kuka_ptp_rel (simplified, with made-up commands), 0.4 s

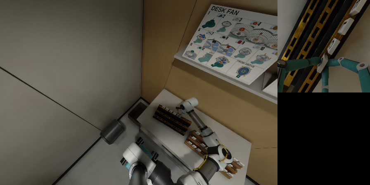R joints 76 25 -81 94 78 -93 59, 597 -42 139, -2 1 -100, 99 16 -2, 10, tips 0 -13 199, 6 8 198, -7 8 198. Torso joints 435. Base. Camera 36 42 1128, 41 37 -83, 67 -74 0

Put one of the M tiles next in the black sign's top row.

PTP_REL {A1 3.06, A2 4.55, A3 1.49, A4 4.60, A5 3.37, A6 -2.66, A7 0.57}
GRIP(48.5)
SET_thumb({thumb_x 0.0, thumb_y -15.6, thumb_z 0.0})
SET_index({index_x 16.7, index_y 6.6, index_z 1.1})
SET_middle({middle_x -17.2, middle_y 7.0, middle_z 1.5})
SET_torso({t1 -1.3})
